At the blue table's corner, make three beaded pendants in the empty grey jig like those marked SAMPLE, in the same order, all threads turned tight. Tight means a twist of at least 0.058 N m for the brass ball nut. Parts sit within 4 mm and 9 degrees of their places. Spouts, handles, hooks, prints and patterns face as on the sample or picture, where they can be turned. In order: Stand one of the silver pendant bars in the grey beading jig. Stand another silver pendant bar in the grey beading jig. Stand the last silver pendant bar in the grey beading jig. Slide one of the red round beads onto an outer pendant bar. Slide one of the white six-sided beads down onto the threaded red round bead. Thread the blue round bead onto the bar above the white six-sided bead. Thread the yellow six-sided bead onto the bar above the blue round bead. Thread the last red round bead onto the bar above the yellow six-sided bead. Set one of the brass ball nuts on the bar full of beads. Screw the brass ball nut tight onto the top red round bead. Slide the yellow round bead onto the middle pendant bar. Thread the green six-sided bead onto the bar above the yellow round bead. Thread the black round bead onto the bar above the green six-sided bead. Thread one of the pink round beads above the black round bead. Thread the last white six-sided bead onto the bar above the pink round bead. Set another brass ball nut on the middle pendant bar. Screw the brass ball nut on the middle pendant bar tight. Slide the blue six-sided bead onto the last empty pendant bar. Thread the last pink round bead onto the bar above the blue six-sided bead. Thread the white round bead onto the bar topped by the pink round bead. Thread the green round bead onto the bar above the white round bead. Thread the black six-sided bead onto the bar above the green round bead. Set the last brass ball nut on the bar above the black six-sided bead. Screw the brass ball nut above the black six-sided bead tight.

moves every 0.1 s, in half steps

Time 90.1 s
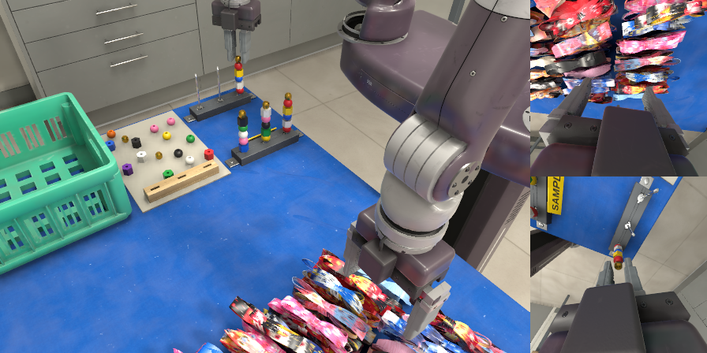C543 R484614472499600500406499535023e513495457 L536618319500600500444500583094e562497335

hold
hold
R502498498
R502498496
R500498494
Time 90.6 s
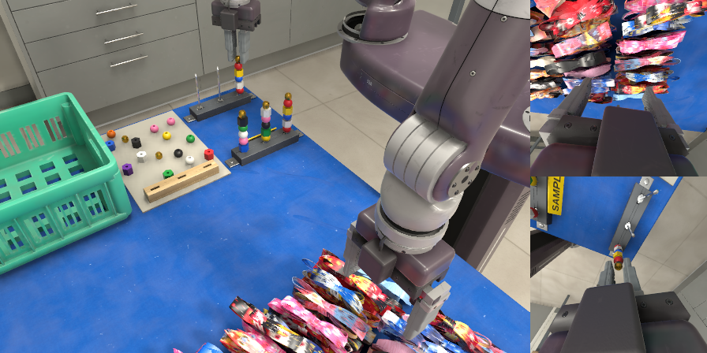C543 R484614471499600500407499535020e513495457 L536618319500600500444500583094e562497335

hold
hold
R502498500500500500490
hold
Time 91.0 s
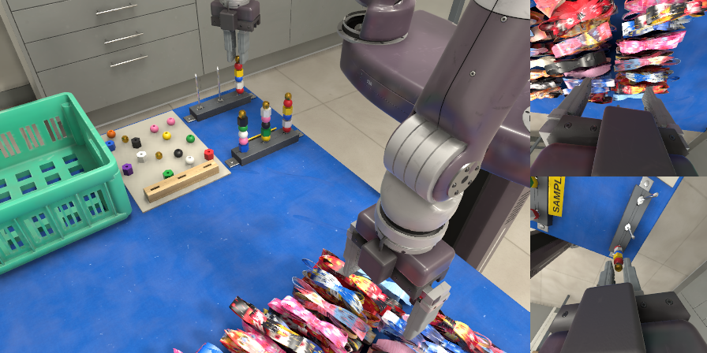C543 R484614471499600500407499535018e513495457 L536618319500600500444500583094e562497335

hold
hold
hold
hold
R504498500500514500500
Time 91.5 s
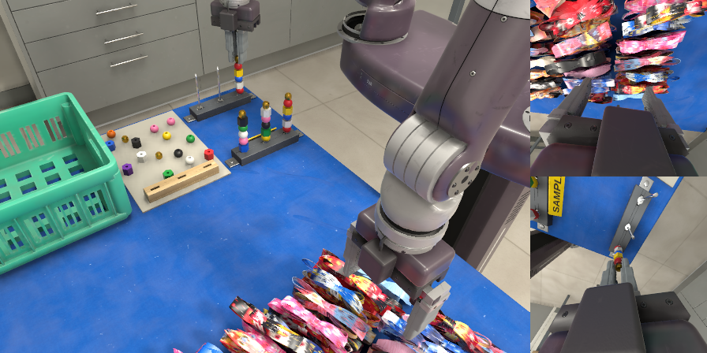C543 R483614471499600500407499537013e513495457 L536618319500600500444500583094e562497335

R504498500500532500500
R502498500500562500500
R502498500500588500500
R502498500500600500500
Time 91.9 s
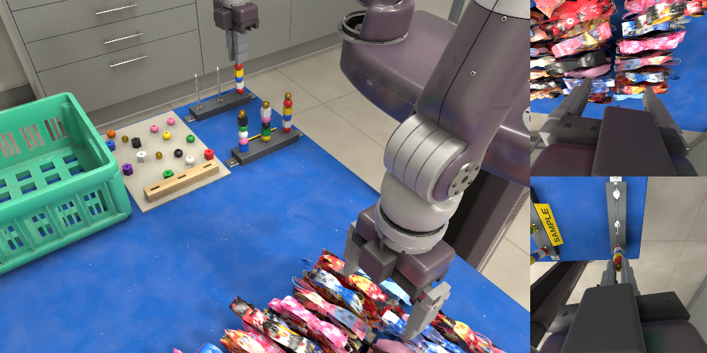C543 R484614471500600500438499579013e513495457 L536618319500600500444500583094e562497335

R502498500500602502500
R502498500500602502500
R502498500500602500500
R502498500498602500500
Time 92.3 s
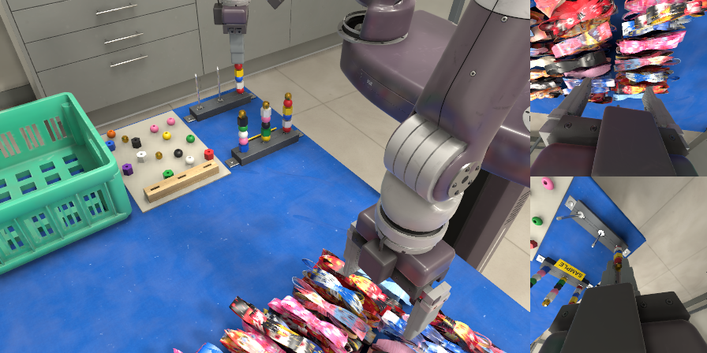C543 R484614471499600500512500599013e513495457 L536618319500600500444500583094e562497335

R502498500498602500500
R502498500500602500500
R502498498500602500500
R502498498500602500500
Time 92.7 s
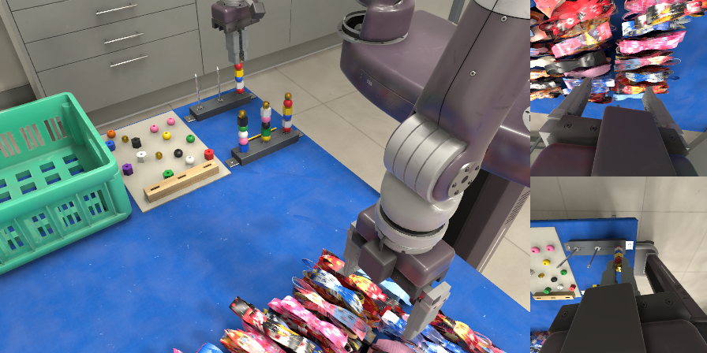C543 R484614471499600500579500562013e513495457 L536618319500600500444500583094e562497335

R502498500500602500500
R502498500500602500500
R502498500500602502500
R502498500500602502500
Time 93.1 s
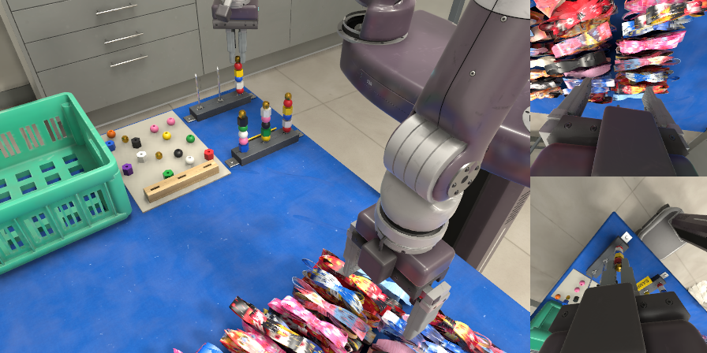C543 R484614471499600500599501488013e513495457 L536618319500600500444500583094e562497335

R502498500500602500500
R502498500500602500500
R502498500500602500500
R502498500500602502500
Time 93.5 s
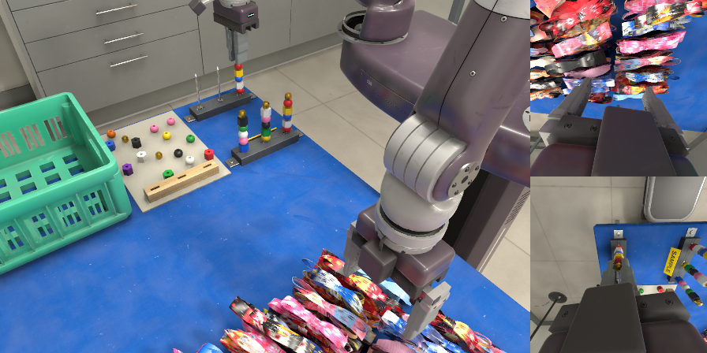C543 R484614471500600500562500422013e513495457 L536618319500600500444500583094e562497335

R502498500500602502500
R502498500500602500500
R502498500500594500500
R502498498500558500500
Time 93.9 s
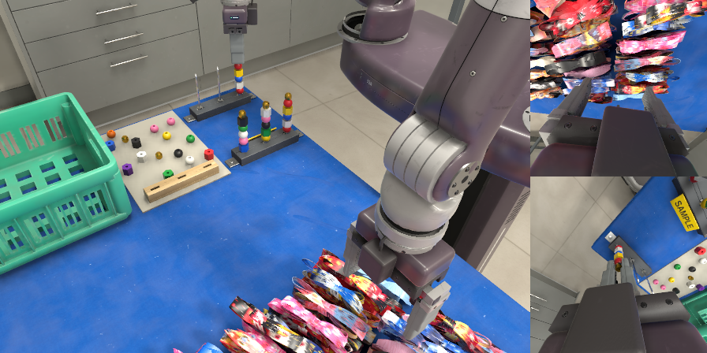C543 R484614471499600500495500400013e513495457 L536618319500600500444500583094e562497335

R502498500500520500500
R502498500
hold
R502498500500498502507
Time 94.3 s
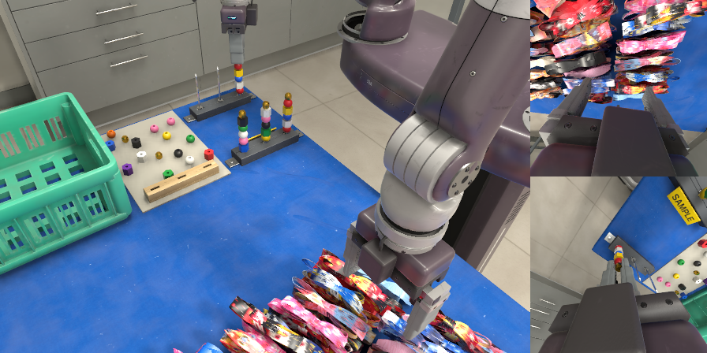C543 R484614471500600500492500400013e513495457 L536618319500600500444500583094e562497335

hold
R502498500500500500500
hold
R502498500500492500500
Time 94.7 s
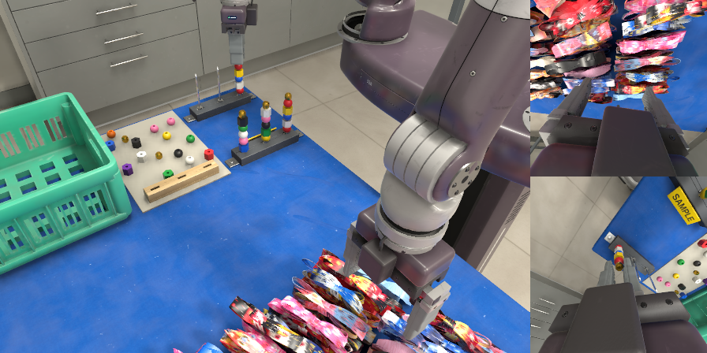C543 R484614471499600500493500400020e513495457 L536618319500600500444500583094e562497335

R502498500500454500500
R504498500500414500500
R504498500500394500500
R502498500500392500500
